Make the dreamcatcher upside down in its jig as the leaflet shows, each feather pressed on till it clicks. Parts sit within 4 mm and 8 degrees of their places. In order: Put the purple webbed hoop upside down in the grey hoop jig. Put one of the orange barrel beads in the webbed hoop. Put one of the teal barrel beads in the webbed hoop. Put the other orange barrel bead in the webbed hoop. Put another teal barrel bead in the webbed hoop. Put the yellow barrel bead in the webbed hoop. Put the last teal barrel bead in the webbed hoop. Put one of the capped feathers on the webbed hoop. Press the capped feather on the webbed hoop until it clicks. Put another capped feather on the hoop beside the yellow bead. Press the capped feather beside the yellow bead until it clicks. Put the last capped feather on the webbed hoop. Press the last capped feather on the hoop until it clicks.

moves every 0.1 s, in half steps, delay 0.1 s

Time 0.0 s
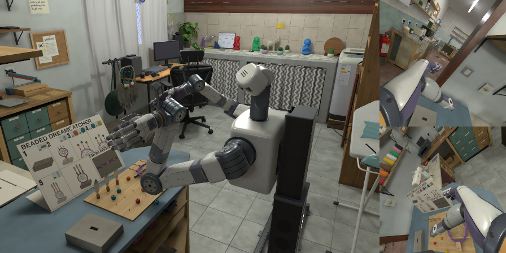C523 R460614593446526420428535560096t515488623i521606624m504606625r487607622l472604602e562643649 L440595458405529487491513599096t515512623i521394624m504394625r487393622l472396602e464664500

hold
R500498500 L500498500
R500492500e500492500 L500492500e500492500
R500482500e500482500 L500482500e500482500
R500472500e500472500 L500474500e502474499
R500466500e500464500 L500466500e502466499
R500458500e500458500 L500458500e500458500
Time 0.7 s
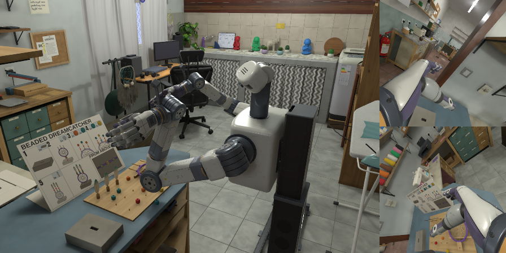C523 R460610593446526420428535560096t515488623i521606624m504606625r487607622l472604602e562640649 L440591458405529487491513599096t515512623i521394624m504394625r487393622l472396602e464661500

R500452500e498454501 L500452500e497450502
R500450500e497454500 L500450500e495448504
R500452500e497456500 L500452500e497452502
R500456500e500458500 L500456500e500456500
R500460500e500458500 L500460500e502460499
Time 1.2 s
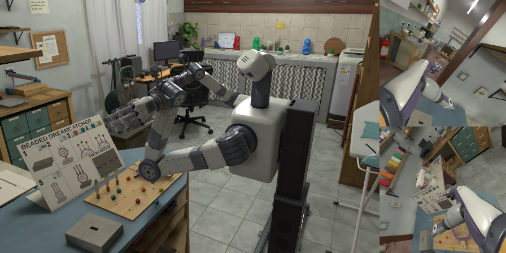C523 R460598593446526420428535560096t515488623i521606624m504606625r487607622l472604602e561628649 L440579458405530487491513599096t515512623i521394624m504394625r487393622l472396602e463648500

R500460500e500458500 L500458500e500460500
R500456500e500458500 L500456500e500456500
R500454500e500456500 L500456500e500456500
R500458500e500458500 L500458500e500458500
R500462500e503460500 L502462499e500462500
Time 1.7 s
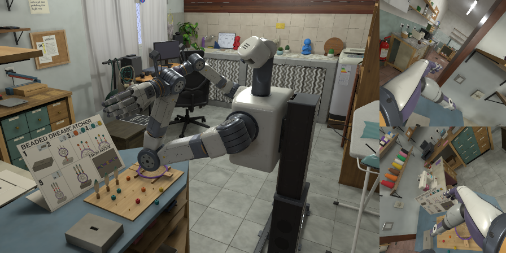C523 R460586593446526420428535560096t515488623i521606624m504606625r487607622l472604602e561617649 L440567458405530487491513599096t515512623i521394624m504394625r487393622l472396602e463636500

R500462500e503462500 L500462500e500462500
R500462500e500462500 L500462500e500462500
R500462500e500462500 L500460500e500462500
R500458500e500458500 L500458500e500458500
R500458500e500458500 L500458500e500458500
